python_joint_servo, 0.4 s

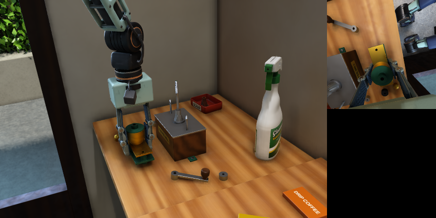R joints 12 31 26 122 -26 32 -51, 424 75 37, -1 0 -100, -99 11 1, 48. Torso joints 240. Base. Camera 195 -597 466, 38 82 -43, 89 -45 -7
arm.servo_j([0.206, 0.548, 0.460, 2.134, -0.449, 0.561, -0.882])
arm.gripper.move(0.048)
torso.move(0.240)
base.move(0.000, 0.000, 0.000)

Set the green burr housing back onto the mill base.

arm.servo_j([0.316, 0.389, 0.580, 2.059, -0.300, 0.781, -1.020])
arm.gripper.move(0.037)
